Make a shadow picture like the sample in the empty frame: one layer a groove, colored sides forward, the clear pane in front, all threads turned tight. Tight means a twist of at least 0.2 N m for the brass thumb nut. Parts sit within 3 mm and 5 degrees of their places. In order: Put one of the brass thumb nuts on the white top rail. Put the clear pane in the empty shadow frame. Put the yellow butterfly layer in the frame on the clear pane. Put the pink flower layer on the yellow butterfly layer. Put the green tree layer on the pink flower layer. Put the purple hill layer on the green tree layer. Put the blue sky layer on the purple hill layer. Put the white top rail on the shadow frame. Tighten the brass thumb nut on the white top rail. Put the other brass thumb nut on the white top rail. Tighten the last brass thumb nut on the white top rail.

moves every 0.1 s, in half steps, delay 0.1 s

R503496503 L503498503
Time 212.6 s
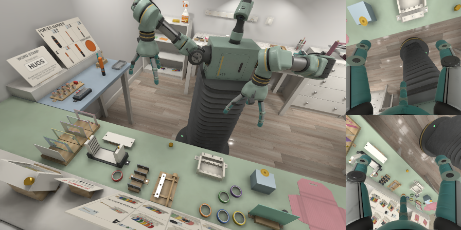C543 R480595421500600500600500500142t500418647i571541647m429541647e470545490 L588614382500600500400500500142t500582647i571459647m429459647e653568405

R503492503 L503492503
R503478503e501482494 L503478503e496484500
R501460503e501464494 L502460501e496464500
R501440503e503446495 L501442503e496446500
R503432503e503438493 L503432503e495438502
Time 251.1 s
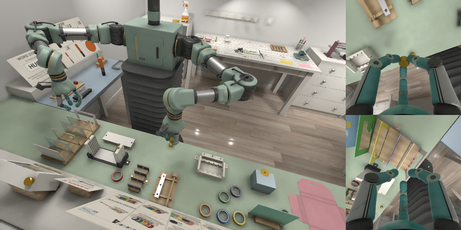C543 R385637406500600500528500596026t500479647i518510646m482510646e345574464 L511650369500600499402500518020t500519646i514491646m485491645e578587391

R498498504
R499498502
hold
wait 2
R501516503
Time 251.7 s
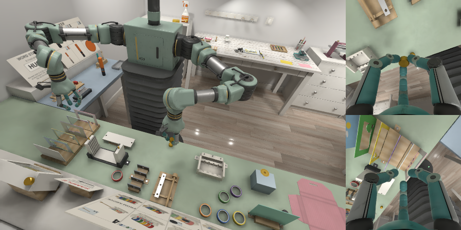C543 R385637406500600500528500596026t500479647i518510646m482510646e345574464 L511650369500600499402500518020t500519646i514491646m485491645e578587391

R501536503
R499562502
R498576499
R500572500500502500500
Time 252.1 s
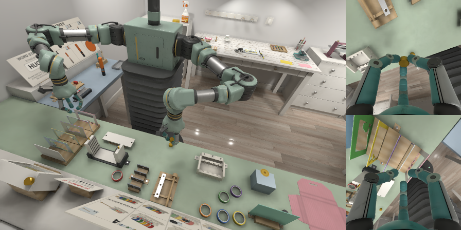C543 R385646406500600500528500596026t500479647i518510646m482510646e345578464 L511650369500600499402500518020t500519646i514491646m485491645e578587391

R500558500
R501536503
R501518503
R501508503
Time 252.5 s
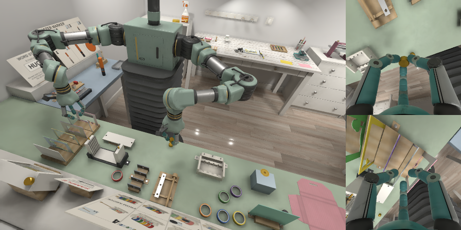C543 R385654406500600500529500596026t500479647i518510646m482510646e345583463 L511650369500600499402500518020t500519646i514491646m485491645e578587391

hold
hold
hold
hold
R501508503t500505500i497498500m503498500
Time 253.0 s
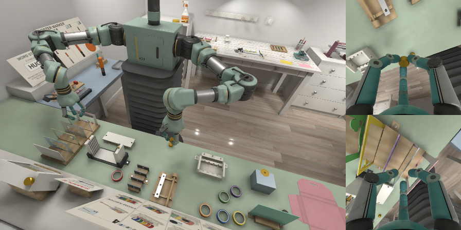C543 R385654406500600500529500596026t500479647i518510646m482510646e345583463 L511650369500600499402500518020t500519646i514491646m485491645e578587391

R501520503
R501528503t500505500i496498500m504498500
R501530503t500505500i496498500m504498500 Li493506496m510507495
R502520501t500505500i496498500m504498500
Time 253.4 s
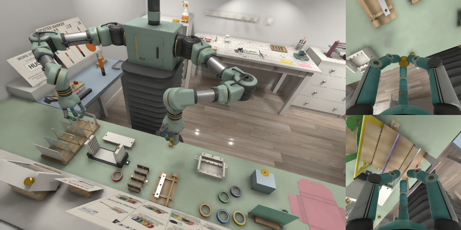C543 R385658406500600500529500596016t500485647i514508646m486508646e345585463 L511650369500600499402500518020t500519646i514492646m485491645e578587391

Rt500505500i496498500m504498500
Rt500505500i496498500m504498500
R501498503t500505500i496498500m504498500
Rt500505500i496497500m504497500
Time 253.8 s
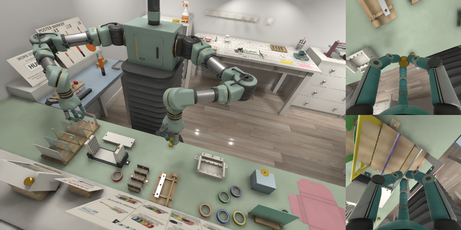C543 R385660406500600500529500596007t500490647i510506647m490507647e346586463 L511650369500600499402500518020t500519646i515492646m485490645e578587391

Rt500500499i500499500m504497500
Rm505496499
R501494503m506496499
R501476503t500512495i487492493m512492492
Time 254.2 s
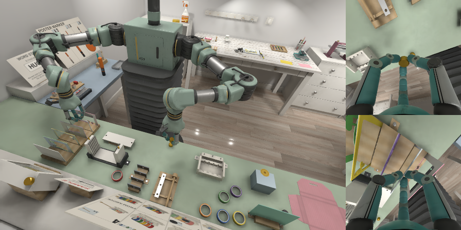C543 R385660406500600500529500596004t500489647i510506647m493505647e345586463 L511650369500600499402500518020t500519646i515492646m485490645e578587391

R501450503t500522488i476486483m522487482
R501418503t500529482i469482473m529482472
R502392501t500527482i471483475
R501376503i472483475m527482474
